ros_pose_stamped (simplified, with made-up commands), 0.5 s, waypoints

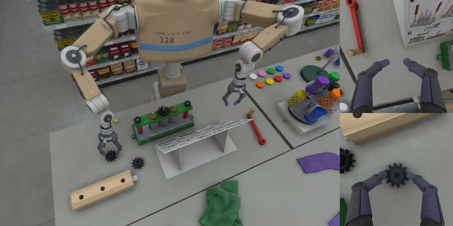R 507 -436 29, 44 -11 -89, -23 -97 0, 44, tips 0 -31 146, 0 30 147. L 386 248 147, 19 -1 -98, -4 -100 0, 31, tips 0 24 146, 0 -23 146. Base. Camera 885 -230 944, -52 14 -84, 20 98 3
right_pose: {position: {x: 0.5070, y: -0.4365, z: 0.0287}, orientation: {x: 0.965, y: -0.115, z: 0.233, w: 0.028}}
right_gripper: {position: 0.0444}
right_thumb: {thumb_x: 0.0000, thumb_y: -0.0310, thumb_z: 0.1460}
right_index: {index_x: 0.0000, index_y: 0.0300, index_z: 0.1466}
left_pose: {position: {x: 0.3861, y: 0.2478, z: 0.1466}, orientation: {x: 0.995, y: -0.020, z: 0.096, w: 0.004}}
left_gripper: {position: 0.0310}
left_thumb: {thumb_x: 0.0000, thumb_y: 0.0242, thumb_z: 0.1459}
left_index: {index_x: 0.0000, index_y: -0.0234, index_z: 0.1461}
base: {forward: 0.0000, left: 0.0000, turn_left: 0.000}

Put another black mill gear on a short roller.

right_pose: {position: {x: 0.5068, y: -0.4361, z: 0.0279}, orientation: {x: 0.965, y: -0.114, z: 0.233, w: 0.028}}
right_gripper: {position: 0.0208}
right_thumb: {thumb_x: 0.0000, thumb_y: -0.0183, thumb_z: 0.1460}
right_index: {index_x: 0.0000, index_y: 0.0175, index_z: 0.1466}
left_pose: {position: {x: 0.3859, y: 0.2477, z: 0.1467}, orientation: {x: 0.995, y: -0.020, z: 0.096, w: 0.004}}
left_gripper: {position: 0.0314}
left_thumb: {thumb_x: 0.0000, thumb_y: 0.0245, thumb_z: 0.1460}
left_index: {index_x: 0.0000, index_y: -0.0237, index_z: 0.1462}
base: {forward: 0.0000, left: 0.0001, turn_left: 0.000}
